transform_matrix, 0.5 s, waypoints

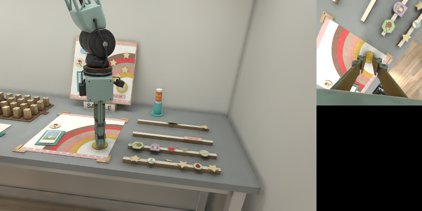R 459 -465 37, 0 0 -100, -92 -40 0, 26. Camera -198 -687 464, 92 3 -39, 6 -99 8
matrix: 0.396 -0.918 -0.001 0.459 -0.918 -0.396 0.001 -0.465 -0.001 0.001 -1.000 0.037; gripper: 0.026

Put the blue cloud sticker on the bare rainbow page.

matrix: 0.628 -0.778 -0.001 0.505 -0.778 -0.628 -0.014 -0.521 0.010 0.009 -1.000 0.091; gripper: 0.066
